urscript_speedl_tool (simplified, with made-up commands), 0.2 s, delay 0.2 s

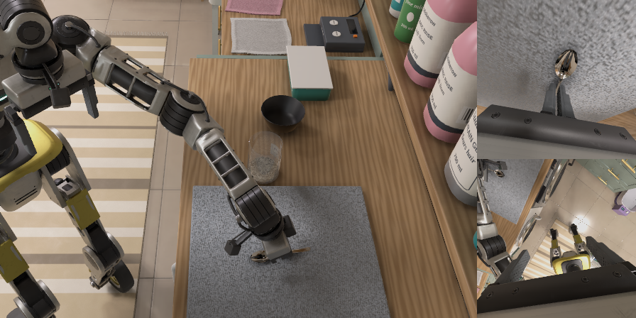R -274 605 576, 0 100 0, -69 0 -72, 110. L 133 963 557, 36 93 9, -24 0 97, 6. Camera 978, 2 76 65, 100 -3 0

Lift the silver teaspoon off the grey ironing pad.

right: speedl(in_tool([0.000, 0.000, 0.000, 0.00, 0.00, 0.00]), a=5)
right: rq_move(0)
left: speedl(in_tool([0.012, 0.023, -0.084, 0.36, 0.00, 0.89]), a=5)
left: rq_move(255)
